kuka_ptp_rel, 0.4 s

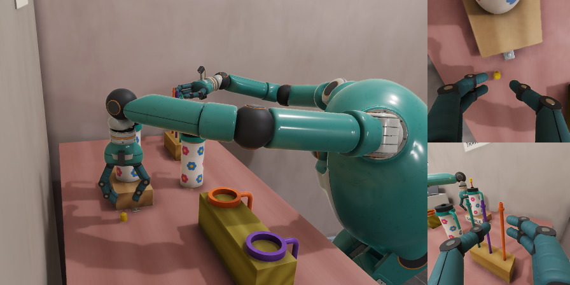R joints 61 71 -23 89 139 -40 29, 641 -212 202, 51 85 -11, 86 -51 -1, 26, tips 0 -22 146, 12 21 146, -12 20 147. L joints 110 56 -79 44 -82 92 -155, 666 336 67, 0 -1 -100, -98 -21 0, 35, tips 0 27 145, 12 -26 147, -12 -26 146. Torso joints 408. Base. Camera 360 1142 527, 11 -93 -34, -99 -13 5

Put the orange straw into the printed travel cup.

R: PTP_REL {A1 3.95, A2 -3.35, A3 -3.02, A4 -2.85, A5 -2.64, A6 0.53, A7 0.72}
R: GRIP(19.4)
R: SET_thumb({thumb_x 0.0, thumb_y 4.8, thumb_z -1.6})
R: SET_index({index_x 0.0, index_y -3.6, index_z -0.6})
R: SET_middle({middle_x 0.0, middle_y -3.4, middle_z -0.5})
L: PTP_REL {A1 -3.11, A2 -0.61, A3 -0.14, A4 -0.10, A5 -0.38, A6 -2.79, A7 0.09}
L: GRIP(34.6)
L: SET_thumb({thumb_x 0.0, thumb_y -1.4, thumb_z 0.0})
L: SET_index({index_x 0.0, index_y 2.3, index_z 0.1})
L: SET_middle({middle_x 0.0, middle_y 2.8, middle_z 0.1})
